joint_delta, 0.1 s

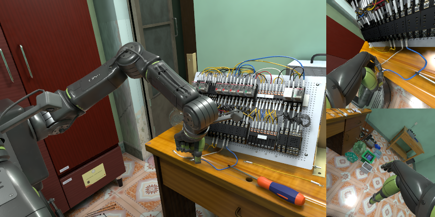R joints 116 11 -90 84 -101 87 -106, 521 32 165, 0 0 -100, 100 0 0, 96, tips 15 -12 123, 21 106 124, 4 106 125, -13 107 122, -28 104 102. L joints -47 133 25 83 113 -100 157, 411 462 13, 0 -8 -100, 81 -58 5, 0, tips 17 -37 107, 20 -52 108, 7 -45 63, -10 -42 56, -22 -42 51. Torso joints 169. Camera 767 28 425, -68 63 -38, 71 69 -12

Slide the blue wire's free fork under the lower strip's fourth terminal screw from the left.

L531491485550454502458501t501493496i500504498m500500500r500500500l500500500
